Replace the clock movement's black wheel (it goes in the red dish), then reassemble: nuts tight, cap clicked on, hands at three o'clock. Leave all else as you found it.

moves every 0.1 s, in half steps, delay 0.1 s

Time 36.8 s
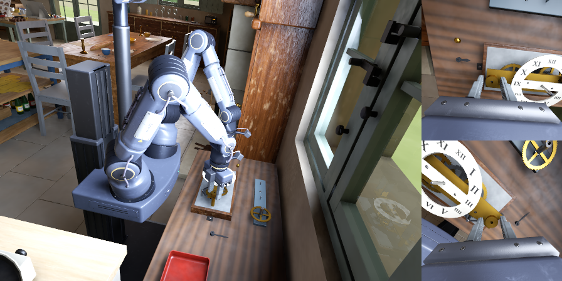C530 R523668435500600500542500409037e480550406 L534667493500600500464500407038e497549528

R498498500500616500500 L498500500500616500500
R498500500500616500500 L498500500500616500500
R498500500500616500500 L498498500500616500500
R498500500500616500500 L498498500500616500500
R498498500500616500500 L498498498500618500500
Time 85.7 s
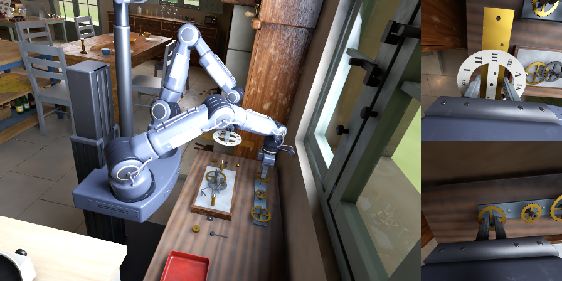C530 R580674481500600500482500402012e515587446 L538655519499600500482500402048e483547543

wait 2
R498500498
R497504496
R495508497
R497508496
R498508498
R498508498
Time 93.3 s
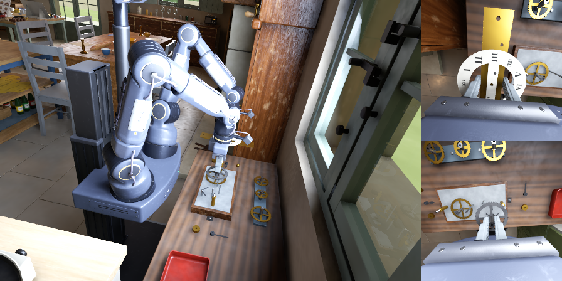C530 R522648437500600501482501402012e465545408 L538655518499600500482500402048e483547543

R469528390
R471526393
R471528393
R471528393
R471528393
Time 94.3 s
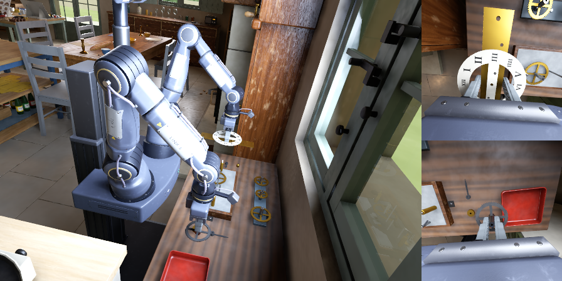C530 R508663384500600501482501402012e456547393 L538655518500600500482500402048e483547543

R472530397
R475530413
R480530430
R488524458498500500500
R495516483
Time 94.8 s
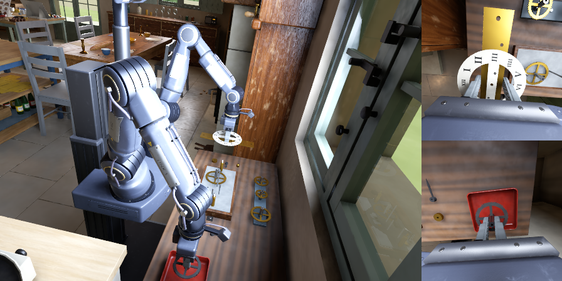C530 R503671364500600501482501402012e462550388 L538655518500600500482500402048e483547543

R497506496
hold
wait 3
R500498502
R501498504
hold
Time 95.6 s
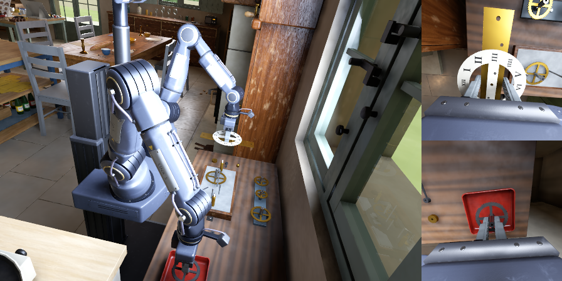C530 R503672364500600500482500402012e463551387 L538655518500600500482500402048e483547543

hold
hold
R498504500
R498512500
R498524500
R498532500
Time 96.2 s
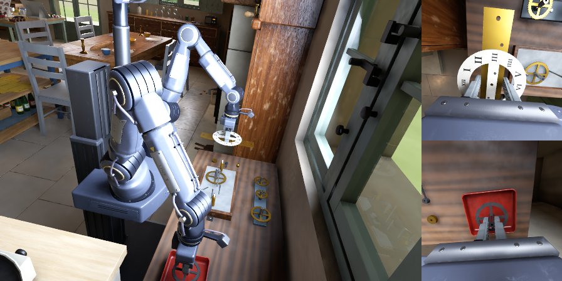C530 R503676363500600500482500402012e466552387 L538655518500600500482500402048e483547543

R498532500
R498528500
R496518501
R498512500500500498513
hold
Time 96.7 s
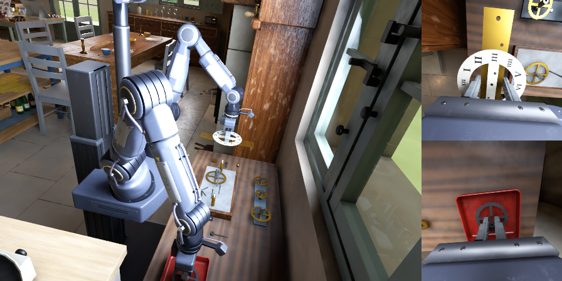C530 R503682363500600500482500402012e471555384 L538655518500600500482500402048e483547543

R498500500500500500500
hold
hold
hold
R498496502
R498488502
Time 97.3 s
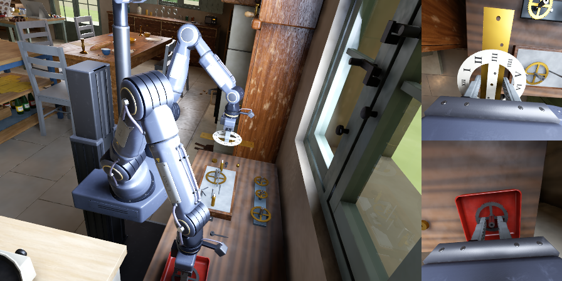C530 R503682364500600500482500402025e471555384 L538655518500600500482500402048e483547543

R498474502
R503458504
R508446509
R525450526
R543460545
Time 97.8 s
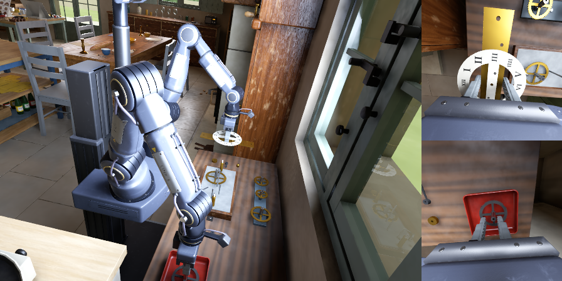C530 R505672366500600500482500402025e464550388 L538655518500600500482500402048e483547543

R563476563
R574488575
R579496583
R581498582
R583500584
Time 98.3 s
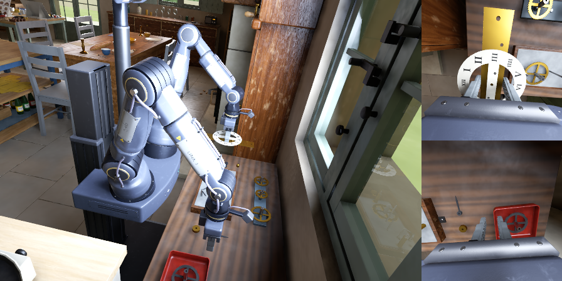C530 R524669385500600500482500402025e474551395 L538655518500600500482500402048e483547543

R579502581
R581502582
R579502583
R581502582
R579502581
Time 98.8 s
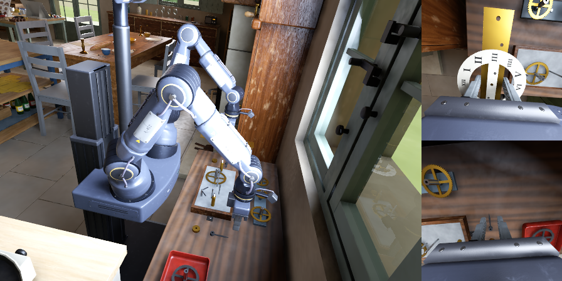C530 R546669406500600500482500402025e490556405 L538655518500600500482500402048e483547543

R578500579
R578500579
R576502577
R571502572
R553500555
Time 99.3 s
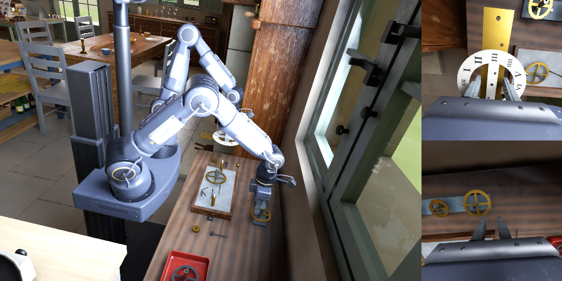C530 R566670426500600500482500402025e503565417 L539655518500600500482500402048e483547543

R535500536
R515500515
R505498505
hold
hold
hold
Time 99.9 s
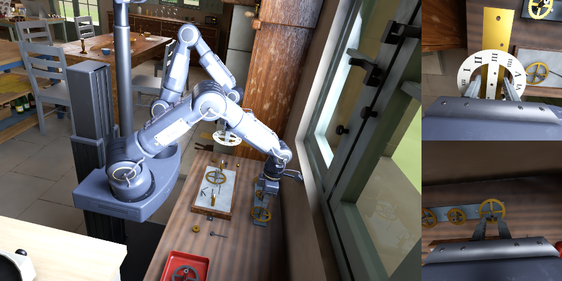C530 R571670431500600500482500402025e506568421 L538655518500600500482500402048e483547543

hold
R497500496
hold
R497498496
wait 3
R498504498
R498512500
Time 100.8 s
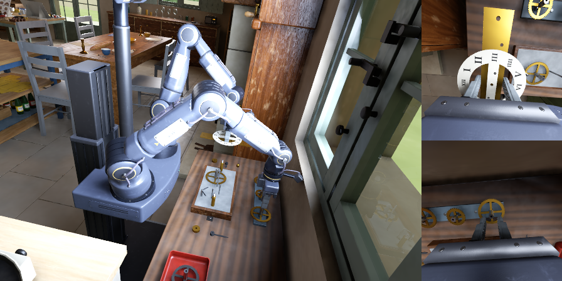C530 R571670431500600500482500402025e506568420 L538655518500600500482500402048e483547543

R498520500
R498526500
R498530498
R498532498
R498526500
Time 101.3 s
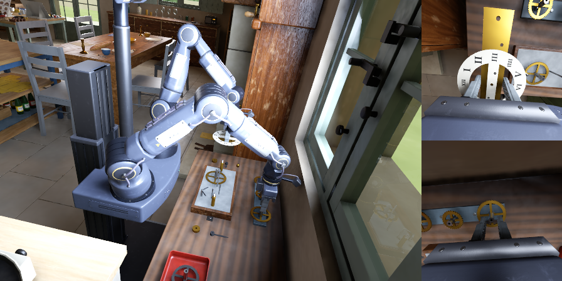C530 R571677431500600500482500402025e509571421 L538655518500600500482500402048e483547543

R500516500
hold
hold
hold
R498498498500500500475
hold
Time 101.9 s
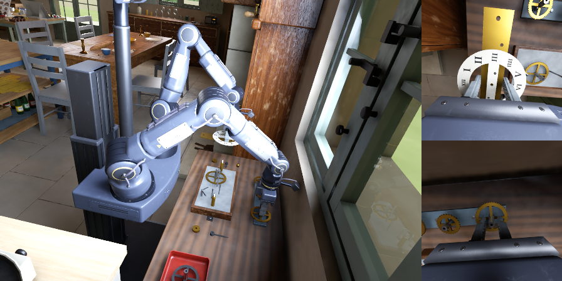C530 R571680431500600500482500402025e510572421 L538655518500600500482500402048e483547543

hold
hold
hold
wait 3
R498496500
R498490500
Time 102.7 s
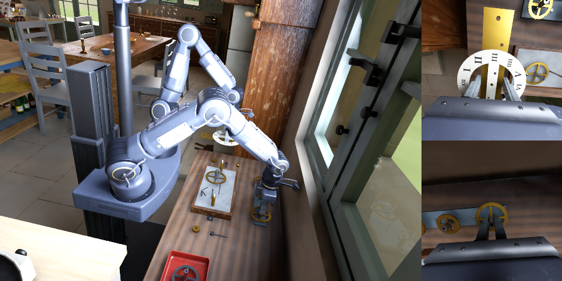C530 R571680431500600500482500402012e510572421 L539655518499600500482500402048e483547543

R498478500
R498466498
R496456499
R494452501
R484450511
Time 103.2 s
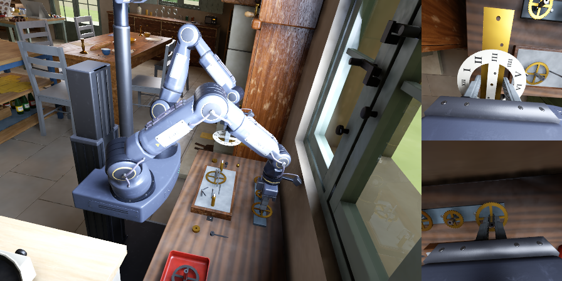C530 R571671431500600500482500402012e506568420 L538655518499600500482500402048e483547543

R470450522
R452448536
R436444549
R425442557e437450520
R423444558
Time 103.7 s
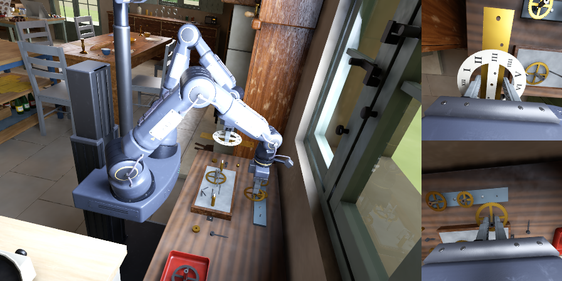C530 R558658441500600500482500402012e494557423 L538655518499600500482500402048e483547543

R422448558
R423458558
R420468562
R418482563
R423494558
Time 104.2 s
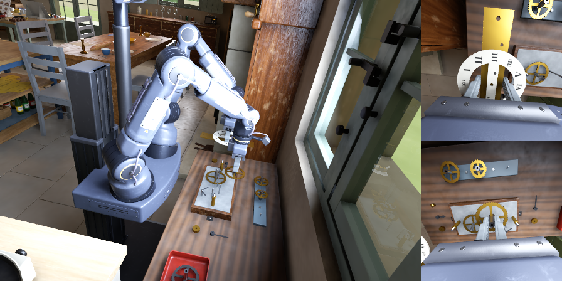C530 R536649459500600500482500402012e479549426 L538655518499600500482500402048e483547543

R439502544
R459508530
R478508514
R491506504
hold
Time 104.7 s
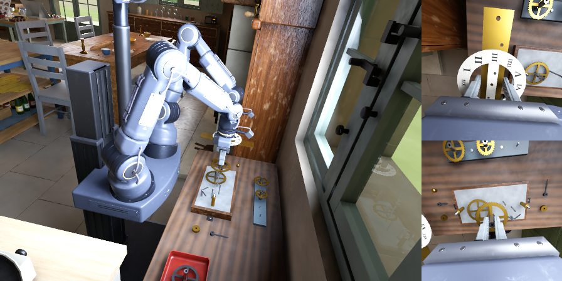C530 R529650464500600500482500402012e475547428 L539655519499600500482500402048e483547543

hold
R498498500
hold
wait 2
R498502498
R498506498
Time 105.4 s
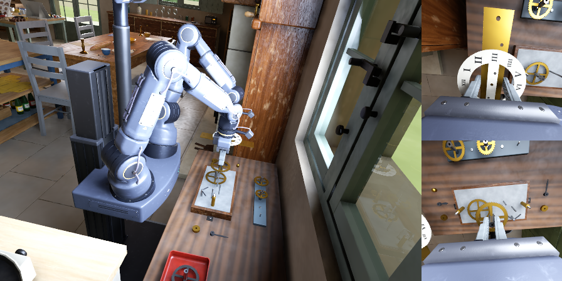C530 R529651464500600500482500402012e475547429 L538655518500600500482500402048e483547543

R498510498
R498510498
R498510498
R498510498
hold
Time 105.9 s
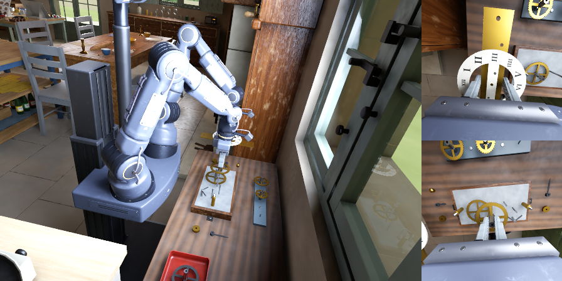C530 R529654464500600500482500402012e477548430 L538655519500600500482500402048e483547543

hold
hold
R498506498
R498518498
R498536498
R498548500
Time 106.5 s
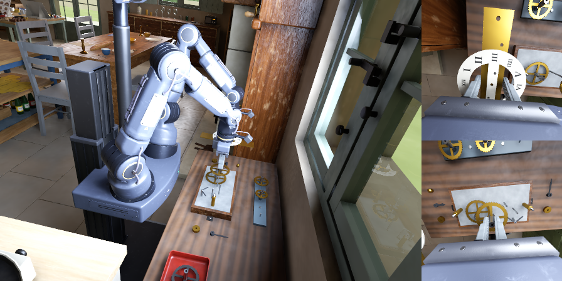C530 R529658464500600500482500402012e479549431 L538655518500600500482500402048e483547543

R498556500
R498558498
R498552498
R498542498
R498528498
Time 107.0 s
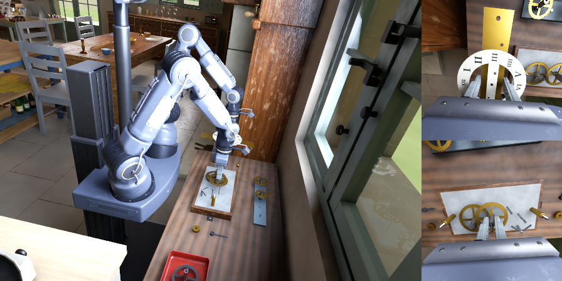C530 R529671464500600500482500402012e486554436 L539655519500600500482500402048e483547543

R498514498500500500513
R498504498
hold
hold
hold
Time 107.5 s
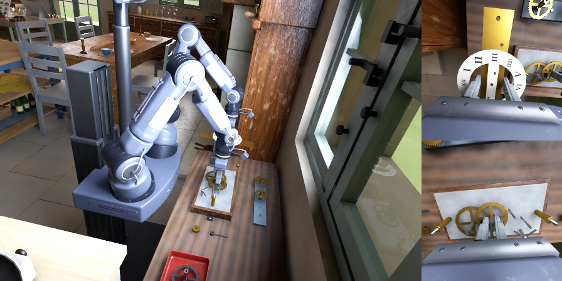C530 R529674464500600500482500402025e488555437 L538655519500600500482500402048e483547543

hold
hold
R498488498
R498472498
R498450498
R498432500
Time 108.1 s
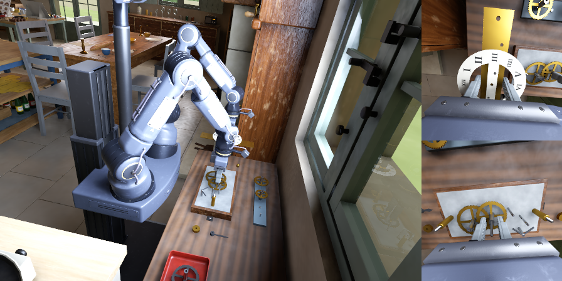C530 R529669464500600500482500402025e485553435 L539655519499600500482500402048e483547543

R500422500
R506422501
R523444506
R543472514
R569504521
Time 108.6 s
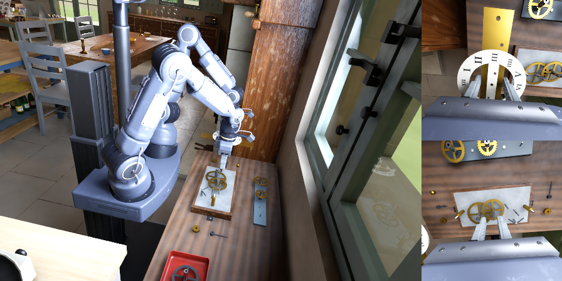C530 R535654466500600500482500402025e480550431 L538655518500600500482500402048e483547543

R589526528
R597538530
R601540529
R601538529502500498500
R599536530
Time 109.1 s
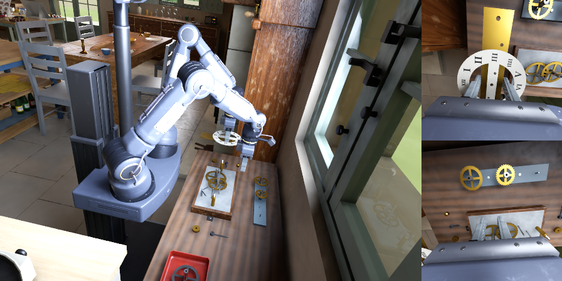C530 R561663474499600500482500402025e499564441 L539655519500600500482500402048e483547543

R595536530
R591534527
R569526521
R543514512
R519506504
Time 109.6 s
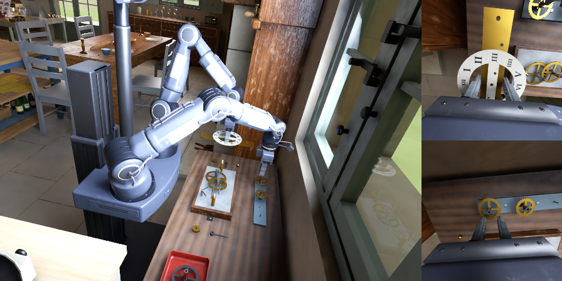C530 R579670480499600500482500402025e513583448 L539655519500600500482500402048e483547543

hold
R500498500
hold
R498498498
hold
R498504498
R498510498
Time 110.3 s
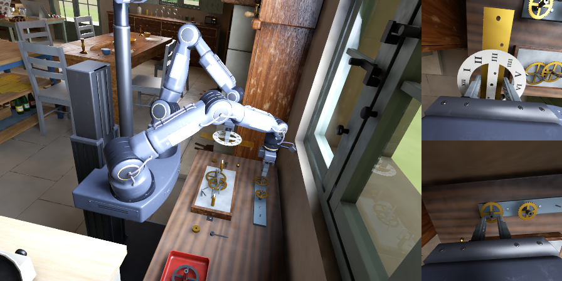C530 R580671480500600500482500402025e513584448 L538655519500600500482500402048e483547543

R498520498
R498526498
R500532498
R500530498
R500522500
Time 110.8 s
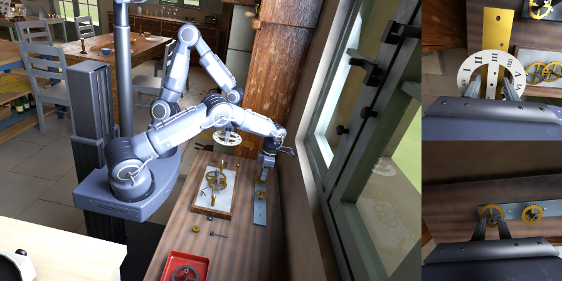C530 R580678480500600500482500402025e515588449 L539655519499600500482500402048e483547543

R498514500
hold
hold
R498498498
R498498498500500500475
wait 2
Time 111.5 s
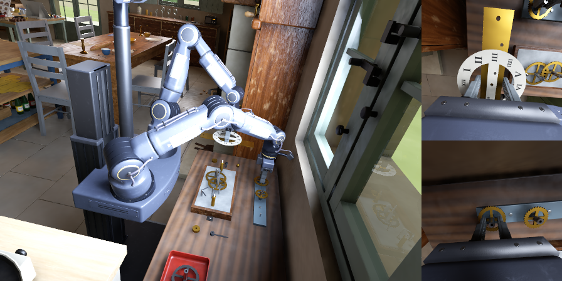C530 R580680480500600500482500402017e515589449 L539655519500600500482500402048e483547543

hold
hold
hold
R498494498
R498488498
R498476498
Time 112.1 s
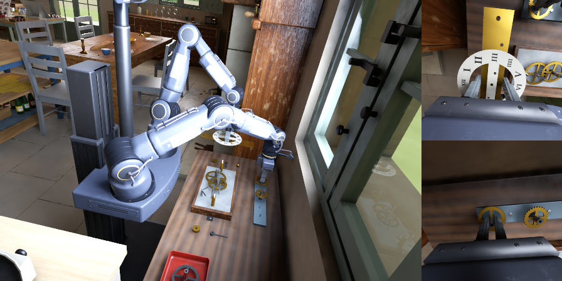C530 R580679480500600500482500402012e515589449 L539655519499600500482500402048e483547543

R498464498
R496454499
R493452495
R479452488
R459454477
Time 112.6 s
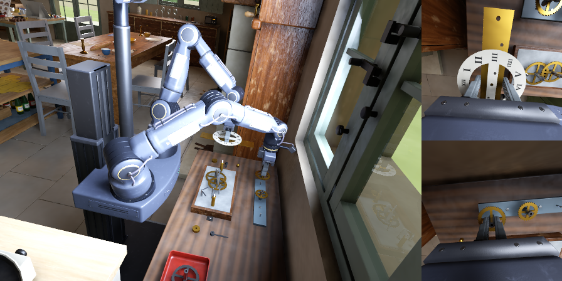C530 R579669479500600500482500402012e512582447 L539655519499600500482500402048e483547543

R436454465
R418456455
R406458447
R402458446
R402466446
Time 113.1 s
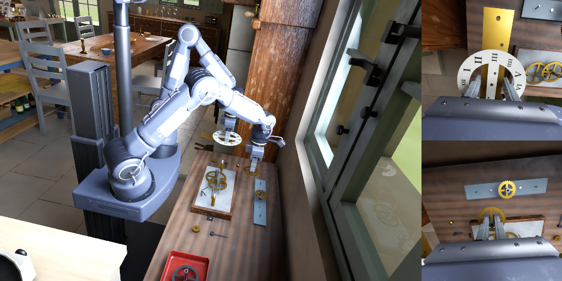C530 R558658468500600500482501402012e497561437 L538655519499600500482500402048e483547543

R402478446
R402492446
R404502447
R416510453
R438516465
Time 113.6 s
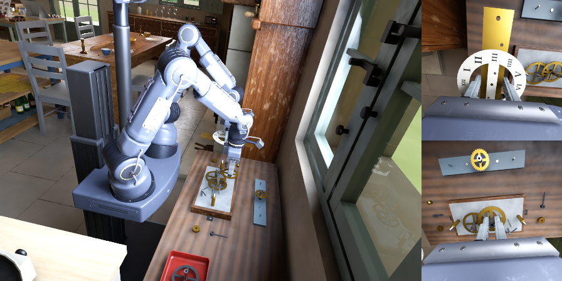C530 R533657454500600500482500402012e480549425 L538655518499600500482500402048e483547543

R463518479
R482514489
R495508497
hold
hold
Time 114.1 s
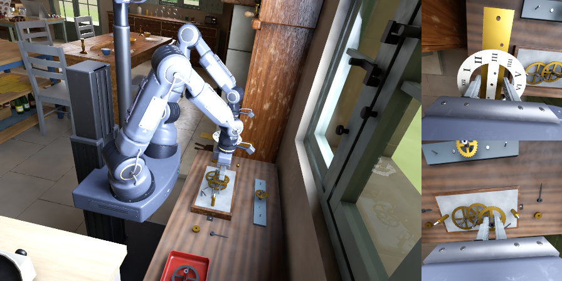C530 R530660452500600500482500402012e479549424 L538655518500600500482500402048e483547543

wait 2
R498502498e500500510
R498506498e502502512
R498510500e505504507
R498510500
R498510498
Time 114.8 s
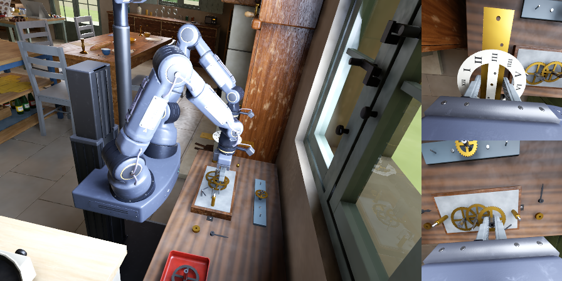C530 R530662452500600500482500402012e480549426 L538655518499600500482500402048e483547543

R498510498
hold
hold
hold
R498506498
R498516498
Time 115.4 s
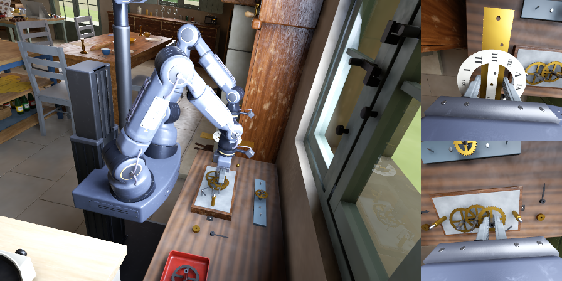C530 R530663452500600500482500402012e481550427 L538655518500600500482500402048e483547543

R498528498
R498536498
R498536500
R498532500
R498522498
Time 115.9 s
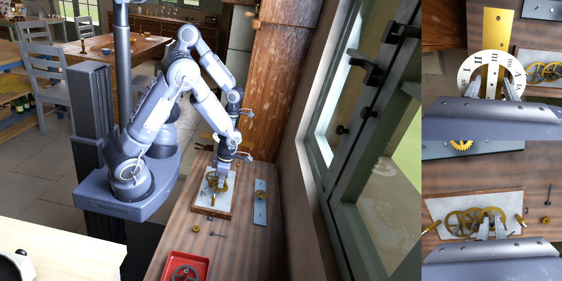C530 R530672452500600500482500402012e486553430 L539655518500600500482500402048e483547543

R498512498500500498513
hold
R498500500500500500500
hold
hold
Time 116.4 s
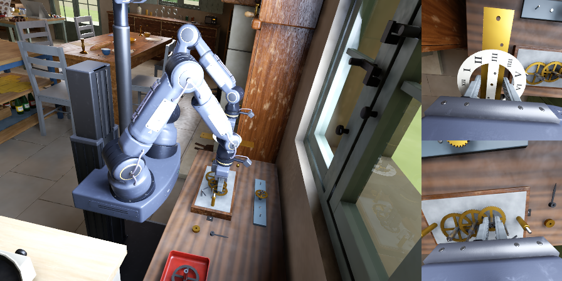C530 R530674452500600500482500402025e487554430 L538655518500600500482500402048e483547543

R498498498
R498496498
R498486498
R498472498
R502454500
R508444500
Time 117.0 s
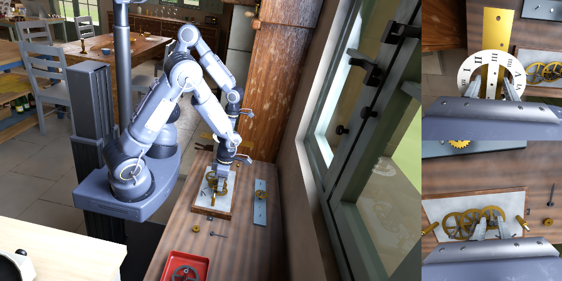C530 R530669452500600500482500402025e484552429 L538655518499600500482500402048e483547543

R531450500
R555470502
R582496505
R599514507
R609524507
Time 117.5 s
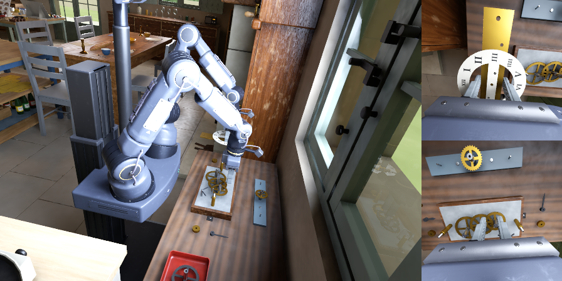C530 R547664454500600500482500402025e491556429 L539655518500600500482500402048e483547543

R607524508
R605522506
R597520506
R574516504
R547510503
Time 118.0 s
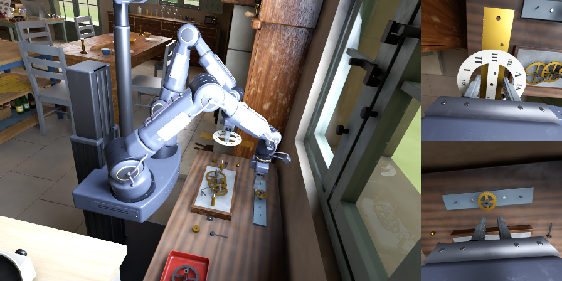C530 R571669456499600500482500402025e508571434 L539655519500600500482500402048e483547543

R523504502
hold
hold
hold
R500502498
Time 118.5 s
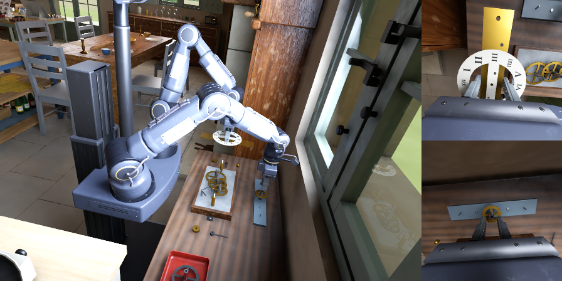C530 R575670456500600500482500402025e510574434 L538655519499600500482500402048e483547543

R500508498
R498516498
R496524499
R498528498
R498526498
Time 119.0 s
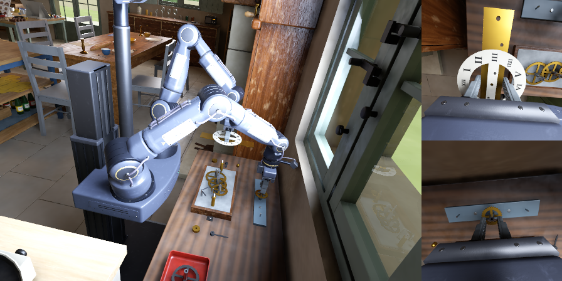C530 R575676456500600500482500402025e511576435 L539655519500600500482500402048e483547543

R498518498
R498512498
hold
hold
hold
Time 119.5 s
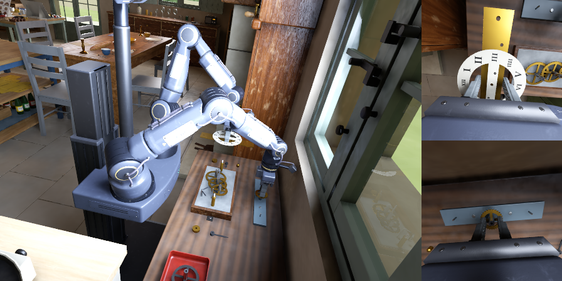C530 R575678456500600500482500402025e512577435 L538655519500600500482500402048e483547543

R498498498500500500475
hold
hold
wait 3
R498494500
R498488500
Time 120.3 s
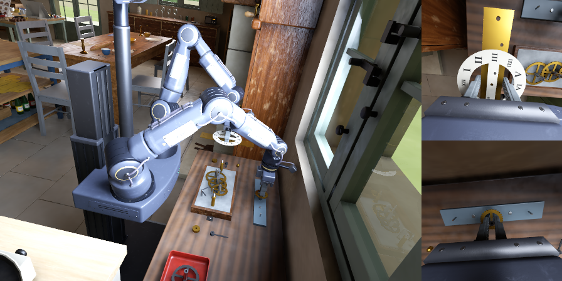C530 R575678456500600500482500402012e512577435 L539655519499600500482500402048e483547543

R498478498
R498466498
R498458498
R496452499
R481452496
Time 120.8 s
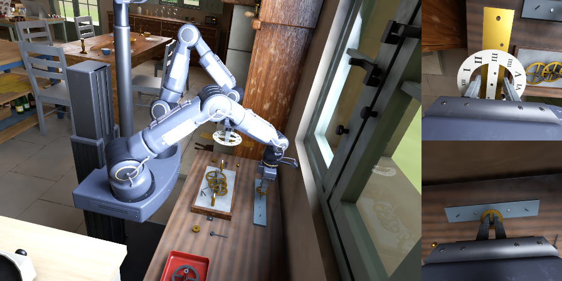C530 R575670456500600500482500402012e510574434 L538655519499600500482500402048e483547543

R460454491
R434454486
R413456482
R400458479
R396458479
